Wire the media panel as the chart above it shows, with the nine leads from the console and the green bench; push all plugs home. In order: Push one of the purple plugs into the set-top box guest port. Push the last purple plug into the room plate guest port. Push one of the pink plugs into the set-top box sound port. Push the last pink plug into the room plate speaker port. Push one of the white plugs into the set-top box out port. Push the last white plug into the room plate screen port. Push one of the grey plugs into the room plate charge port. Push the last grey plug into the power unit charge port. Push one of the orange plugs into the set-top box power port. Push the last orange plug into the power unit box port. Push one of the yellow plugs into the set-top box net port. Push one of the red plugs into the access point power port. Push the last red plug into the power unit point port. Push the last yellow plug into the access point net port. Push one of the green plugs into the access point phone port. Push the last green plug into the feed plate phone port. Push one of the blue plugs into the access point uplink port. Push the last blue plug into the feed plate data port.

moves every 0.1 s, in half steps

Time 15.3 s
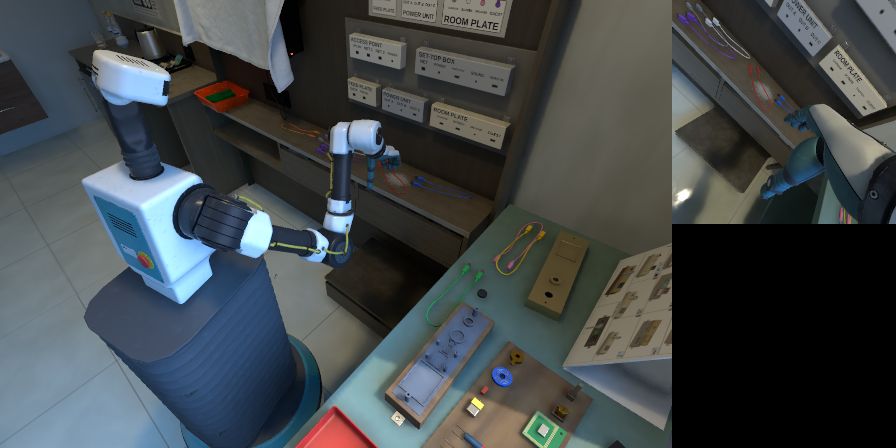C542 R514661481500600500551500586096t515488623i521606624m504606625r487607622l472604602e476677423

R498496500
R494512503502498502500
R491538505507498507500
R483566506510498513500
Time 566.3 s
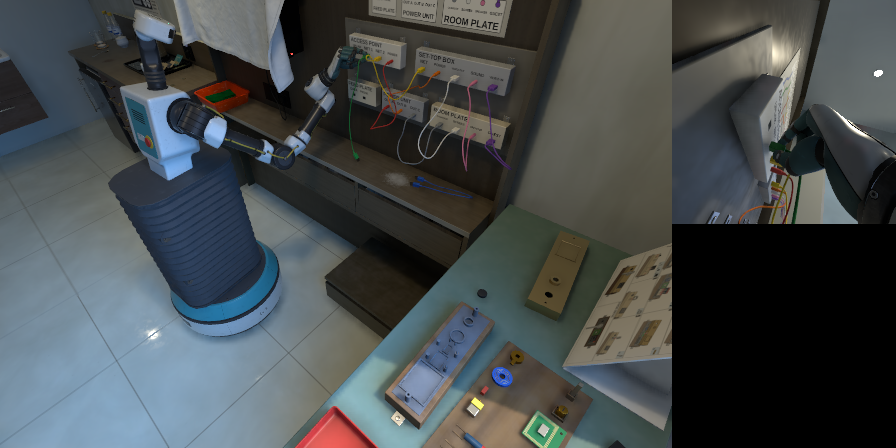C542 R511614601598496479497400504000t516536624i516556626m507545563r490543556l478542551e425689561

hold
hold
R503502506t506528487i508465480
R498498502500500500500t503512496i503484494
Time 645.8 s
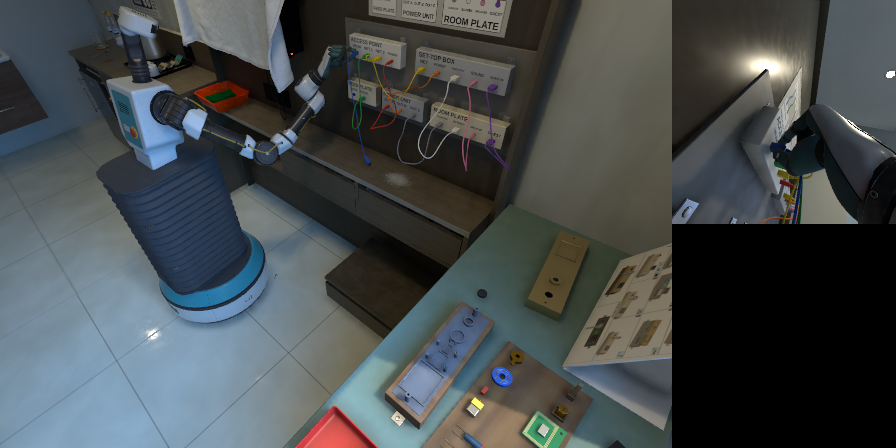C542 R501614611600495495496400507000t517537623i516557626m506545563r490543556l478541551e410685563

hold
hold
hold
hold
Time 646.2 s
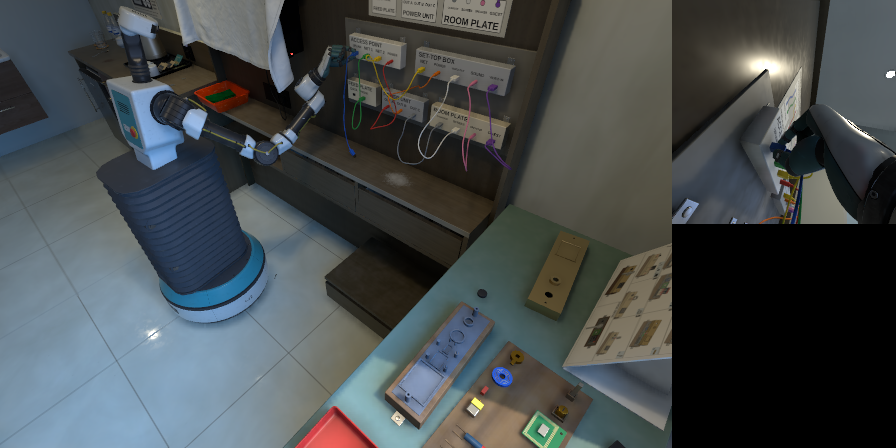C542 R501614611600495495496400507000t517537623i516557626m506545563r490543556l478541551e410685563

hold
hold
hold
R503502506500500500500t504522491i505474489
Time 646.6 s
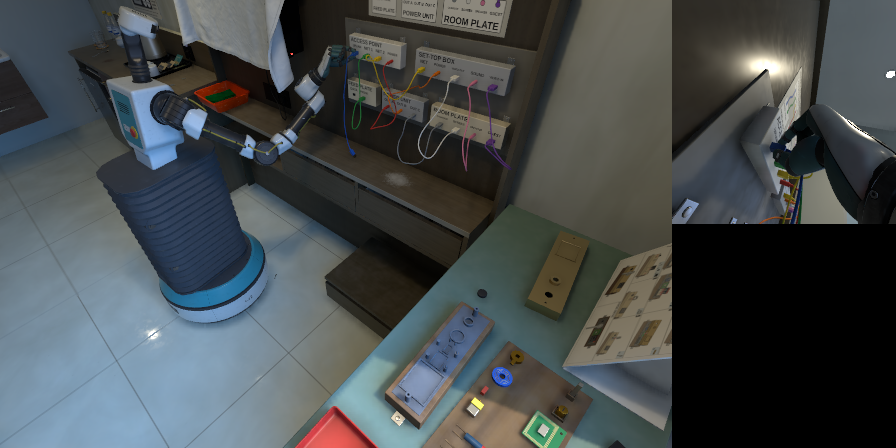C542 R501614611600495495496400507000t517537623i516557626m506545563r490543556l478541551e410685563

R496496502t501504499i501495499
R496496500t500498500i500502500
R494496501t500497500i500504500
R482496502t500493500i499508499m500500502r500499501l500499501
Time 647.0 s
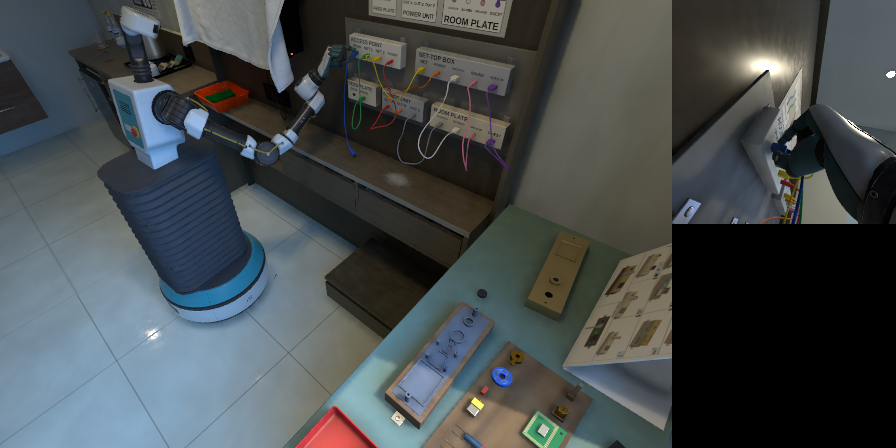C542 R501614611600496495496400507004t517534624i516561627m506545563r490543556l478541551e410685563

R464498500t499488500i499512498m500499505r500498504l500499504
R448508504496500502500t499492501i499509499m500499504l500499503
R441524511489500505500i500504500m500498505r500499507l501499506
R444556520477502511500m500498504
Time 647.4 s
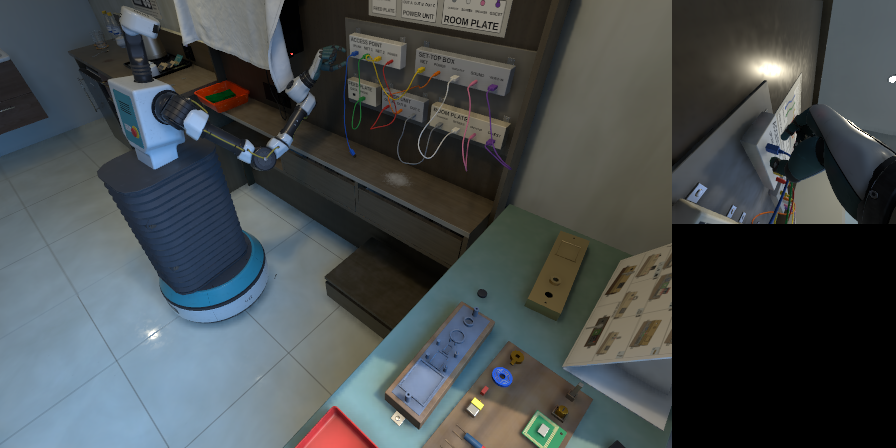C542 R491618613600498495499401512017t516525625i515571626m506543569r490540563l479539557e406690561

R453584526467502514500i500499500m500499504r500500504
R457606525458502519500i500499500r500500502l500500502
R460614519452502522500i500499500m500501502
R457618509446502522500t499500500
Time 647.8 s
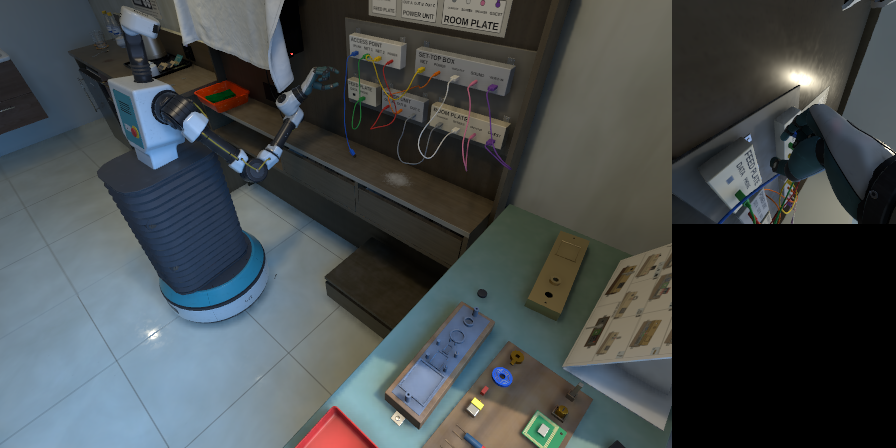C542 R483638617599508493510408537016t516525625i515570626m506542572r490540565l479539559e395700557

R455616497444502522500m500501502
R458606483444502524500
R465598472443502529500
R474582469443500529500
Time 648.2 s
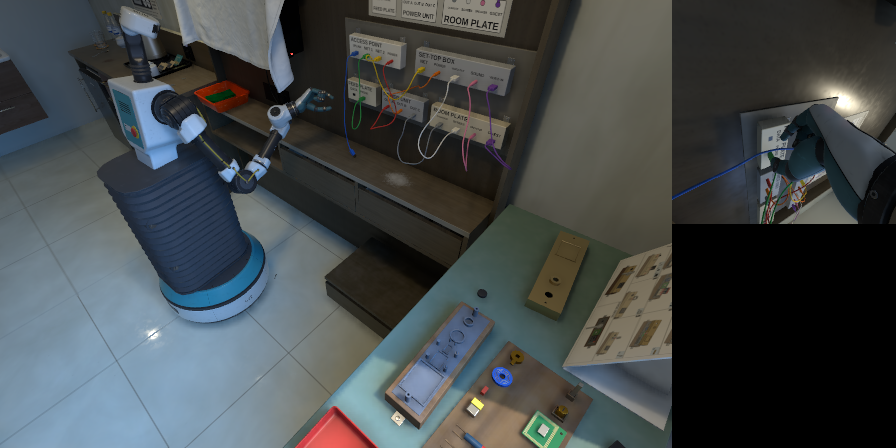C542 R475662614597521486525432569017t515525625i515570626m507543574r490540566l479539560e383708548

R482570470443496531500
R489558475445490530500
R494550483447484532500
R497542490449480530500
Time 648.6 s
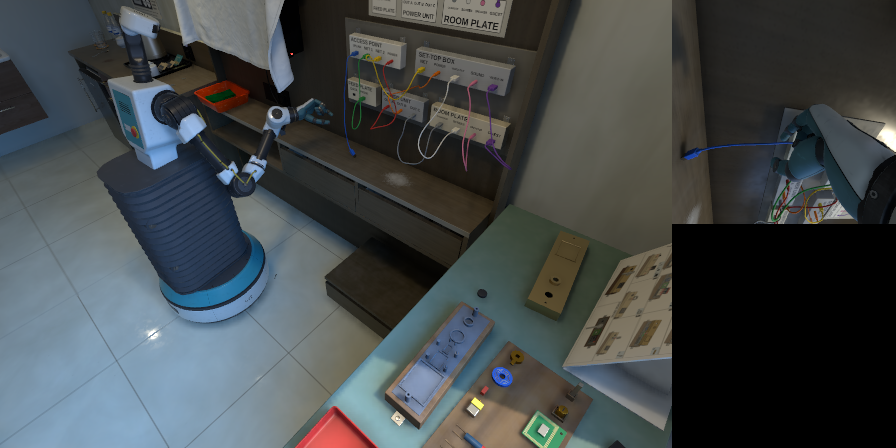C542 R473676608592535481530470591017t515525625i515570626m507543574r490540566l479539560e384706540

R499536494449476528500
R500534498449470526500
R500530500450466524500
R498528498454462523500
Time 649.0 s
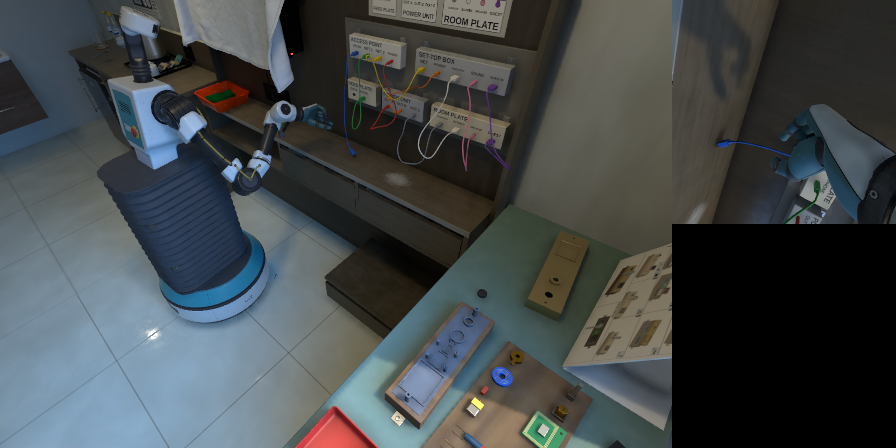C542 R473685608588546486509514599017t515525625i515570626m507543574r490540566l479539560e392698535

R498528496456460521500
R499526494458456519500
R501528494462454518500
R503528492468450516500
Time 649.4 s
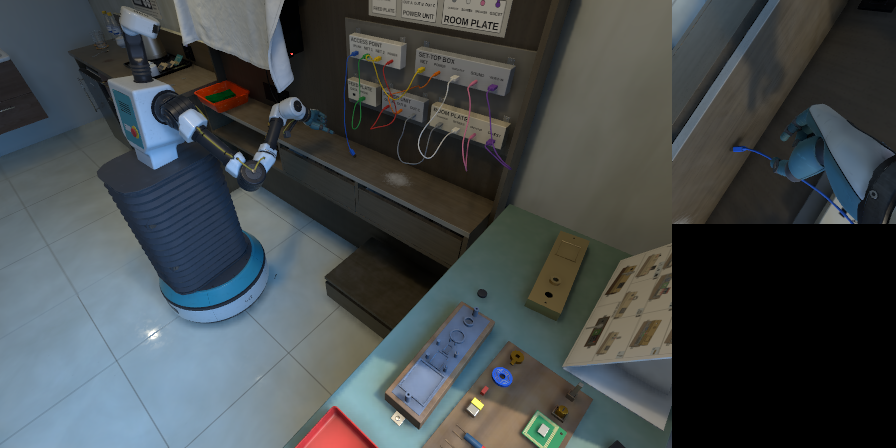C542 R474692607584554498476541588017t515525625i515570626m507543574r490540566l479539560e401687528

R505532487472446515500
R508536483480442514500
R514538480491442511500
R527542473505444506500
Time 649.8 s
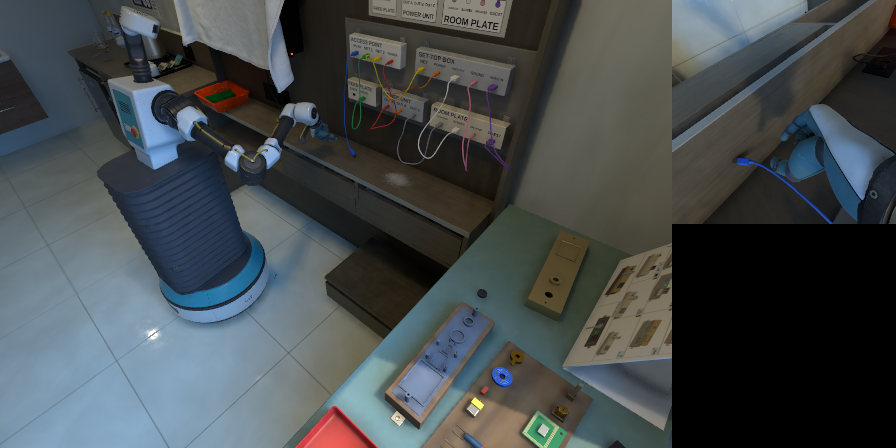C542 R476699605577561520444548568017t515525625i515570626m507543574r490540566l479539560e407673519

R541540467516450498500
R552534462525464491500
R552524464527478487500
R534512476517490490500
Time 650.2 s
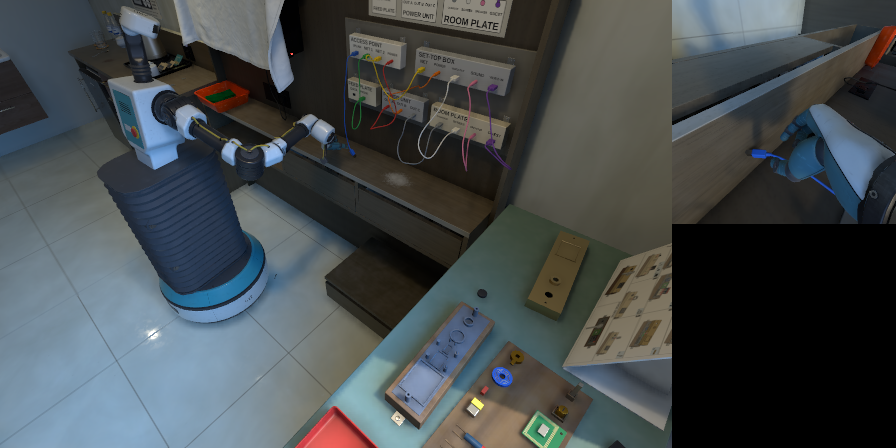C542 R487707598571551549430542558017t515525625i515570626m507543574r490540566l479539560e408662513

hold
hold
hold
R496496498
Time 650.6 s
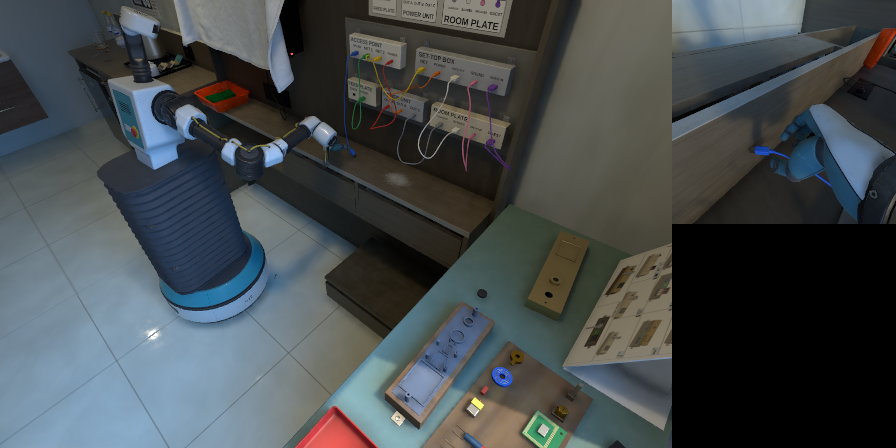C542 R487707598571550550430542558017t515525625i515570626m507543574r490540566l479539560e408662513

hold
hold
R507508507502500498500
R518518514
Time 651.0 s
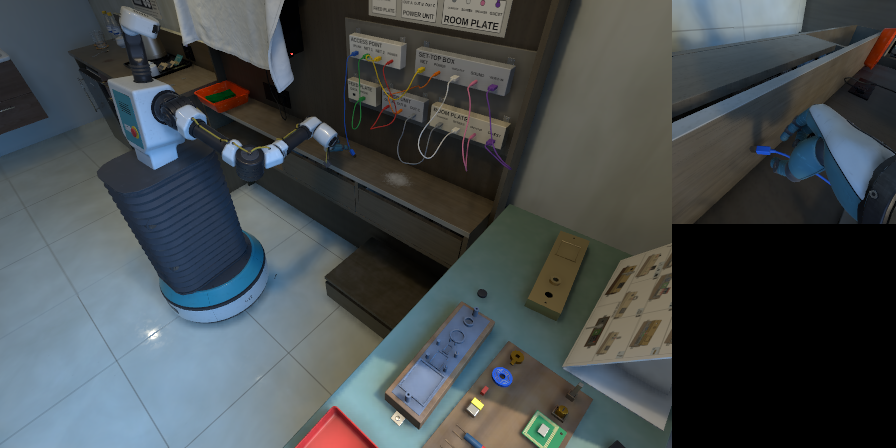C542 R488709598571549550430542558017t515525625i515570626m507543574r490540566l479539560e408663514

R524526519
R527522521500502498500
R522516520
R516510514
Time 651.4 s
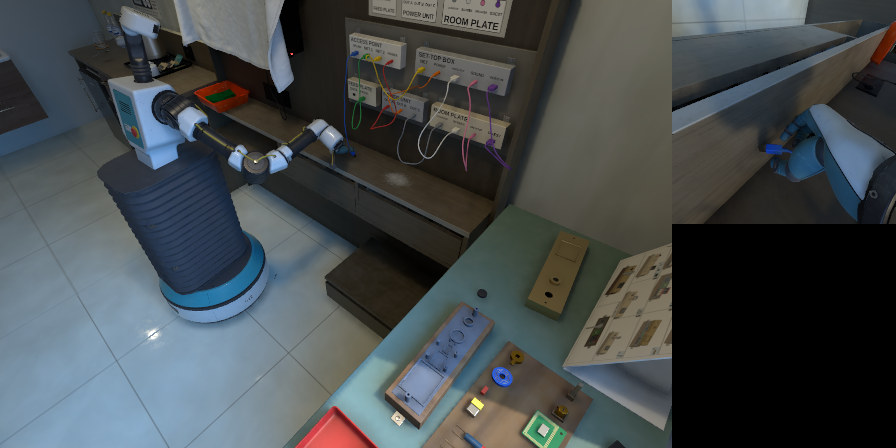C542 R494713602572549550431542558017t515525625i515570626m507543574r490540566l479539560e408676525

hold
hold
hold
hold
hold
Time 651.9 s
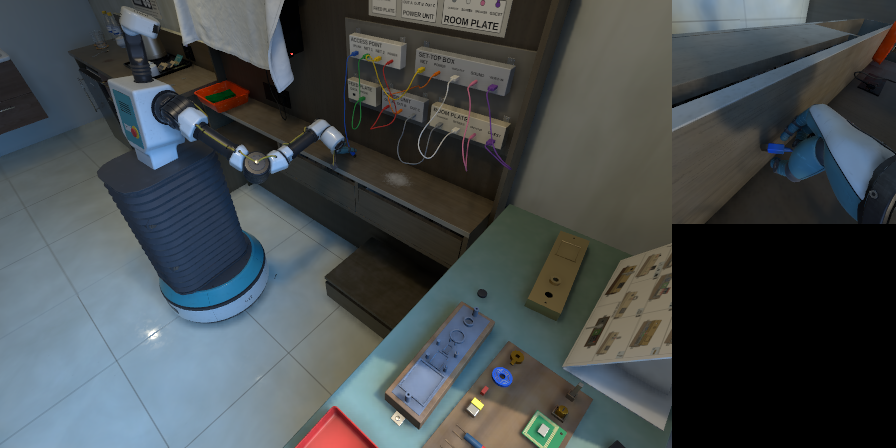C542 R495714603572549550431542558017t515525625i515570626m507543574r490540566l479539560e408678527

Rt500506500i500494500
hold
Rt500506500i500494500
Rt500505500i500494500
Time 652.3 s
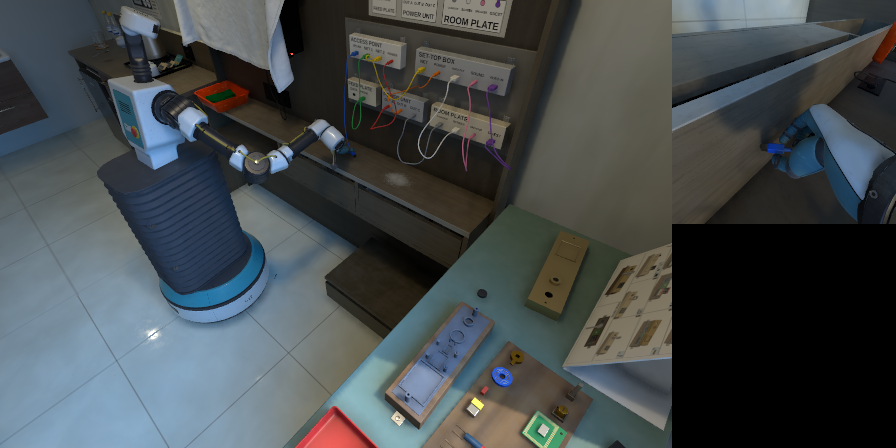C542 R495714603572549550431542558007t515531625i515563626m507543574r490540566l479539560e408678528

Rt500505500i500494500
Rt500505500i501493500
Rt500506500i501493500
Rt501504499i501496499
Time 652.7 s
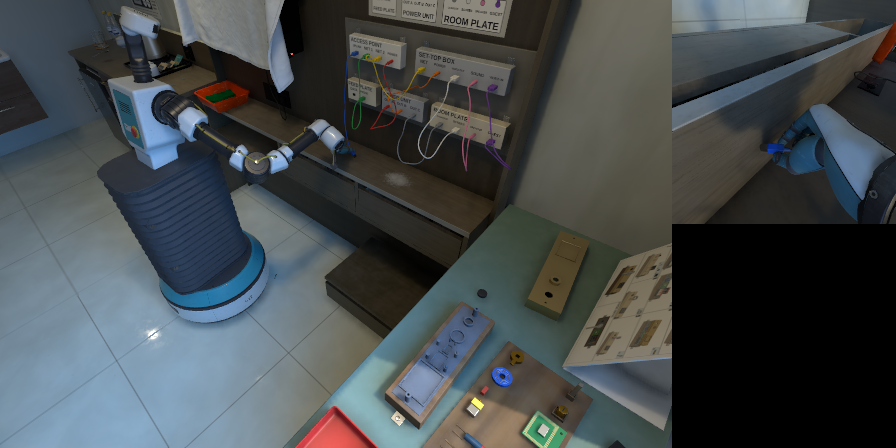C542 R495714603572549550431542558001t515534625i516558627m507543574r490540566l479539560e408678527

Rt501508497i501492497m500500499r500500499l500500499
Rt501512495i502488495m500500497r500500497l500500497
R496492500l501500497
R496486500t501512496m500500497r500500497
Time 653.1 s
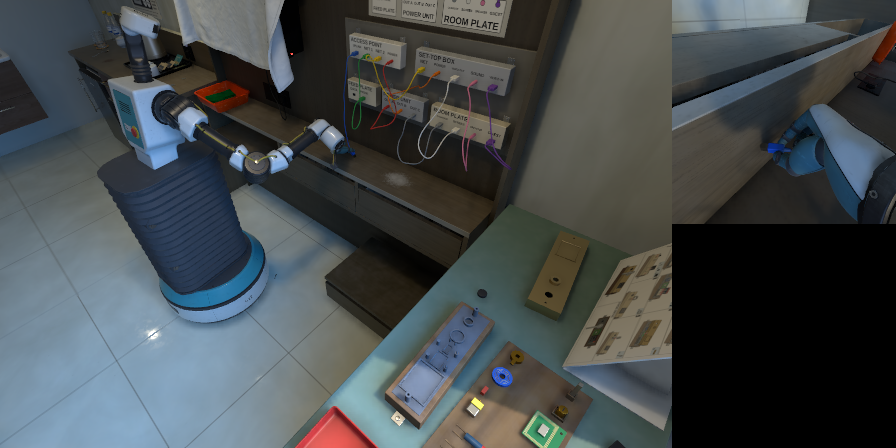C542 R494714603572549550431542558000t515535624i516557626m507543571r490540563l479539557e408678527

R492478501m500500497r500500497l501501498
R484470502m500500497l500500498
R480468504m500500497r500500497l500500498
R480470504m500500497l500500498
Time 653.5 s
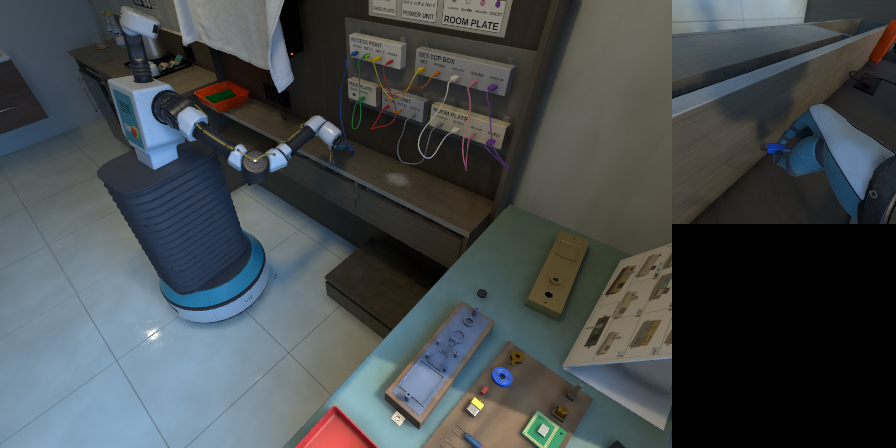C542 R492709603572549550431542558000t515535624i516557626m507544568r491540560l479540555e408675524

R484476504m500500497r499501497l500501498
R490486501
Rm500500497l500501498
hold
Rm500501498r500501499
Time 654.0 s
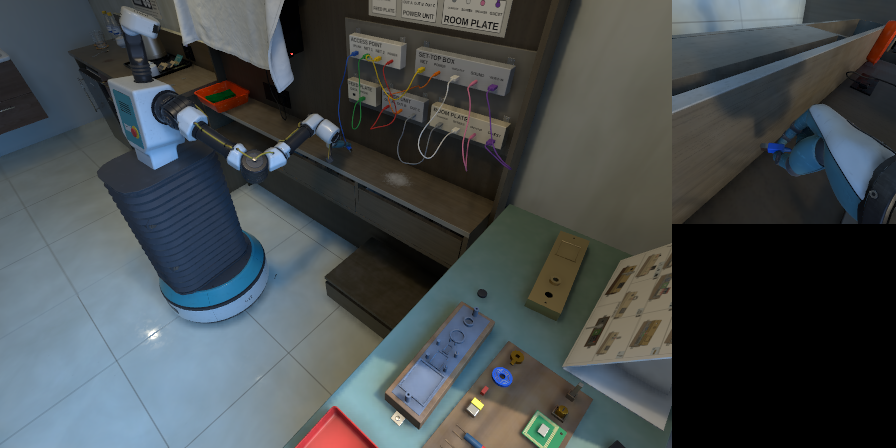C542 R491707604572549550431542558000t515535624i516557626m507544564r490541557l478541552e408673522

R494496505502500502500t502514496i502487495l500501499
R479496529507506509500t502515495i503485494r500501499
R464498556512514517500t502516495r500501499
R451498582517526526500r500501499
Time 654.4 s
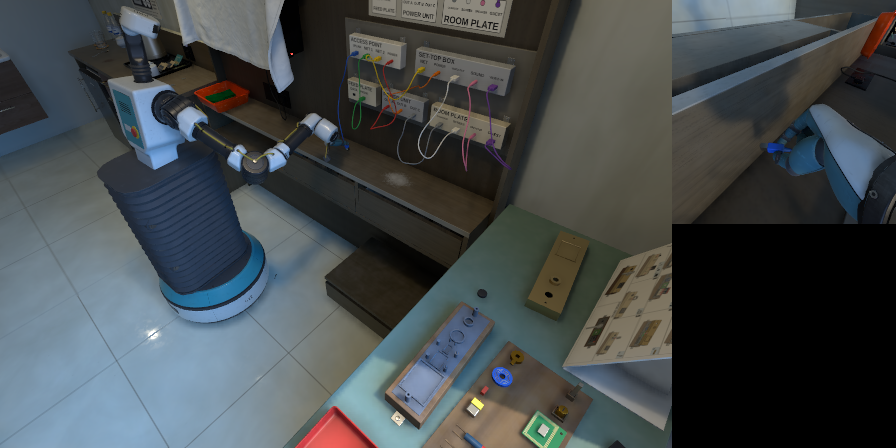C542 R487707609571551549431535563001t515535624i517557626m507545563r490542556l478542551e407676524

R446494595522534532500
R450484594526538531500
R457476583530542531500
R468472570531544529500
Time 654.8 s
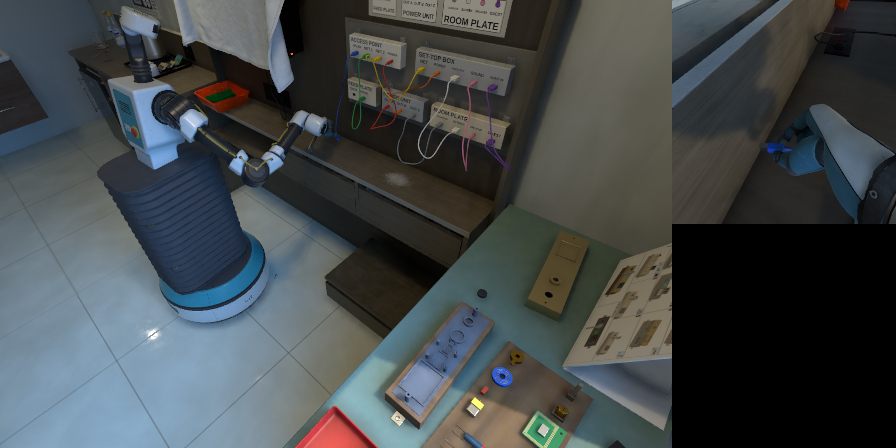C542 R478706627570559540445509583000t516536624i517557626m507545563r490543556l478542551e402690536

R477468559531546527500
R485466546533546524500
R490464537535546522500
R495462527537544520500
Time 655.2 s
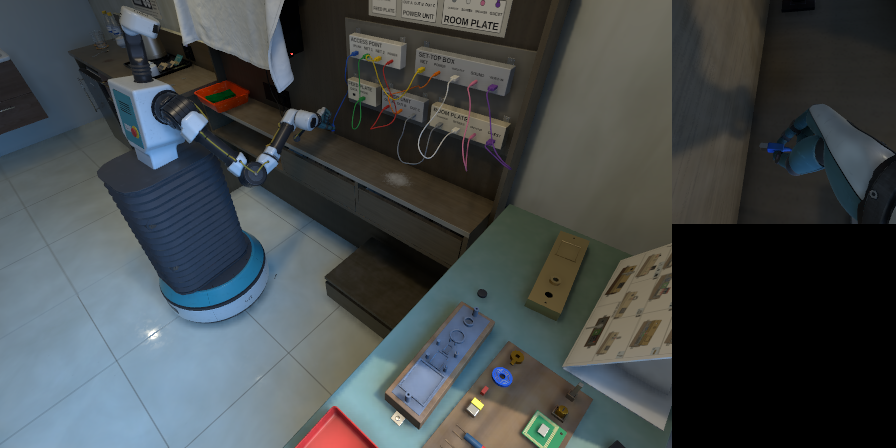C542 R475701637570564532472483594000t516536624i517557626m507545563r490543556l478542551e395699548

R498460520538544518500
R501460512538544516500
R501458506540546514500
R502458500542544511500
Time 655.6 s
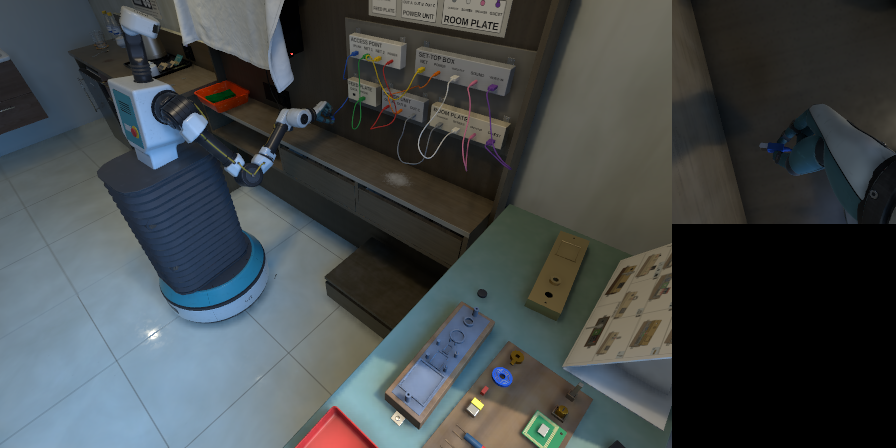C542 R475692640571565527509454588000t516536624i517557626m507545563r490543556l478542551e388705556

R502458496543544509500
R501458490543544505500
R500460486542544501500
R500462484544544497500t503516494i501485494
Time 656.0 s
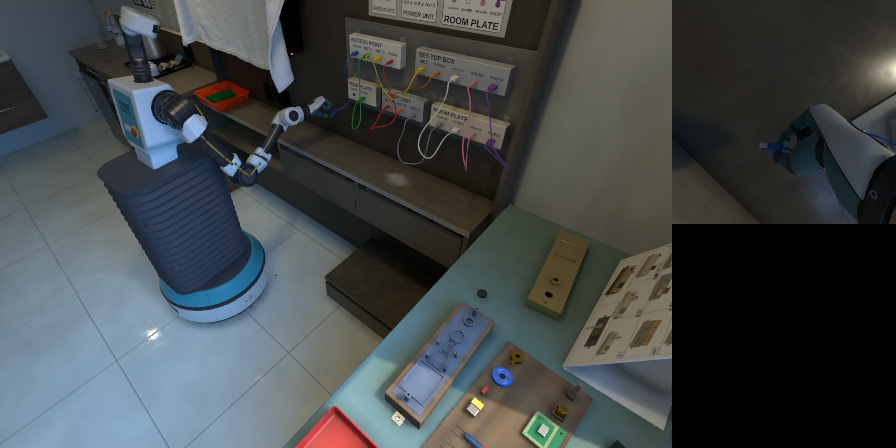C542 R476684638575561524536431563000t516536624i517557626m507545563r490543556l478542551e381709563

R498466484542544493500
R496470484537542488500
R496472486532540482500
R496474484530538477500
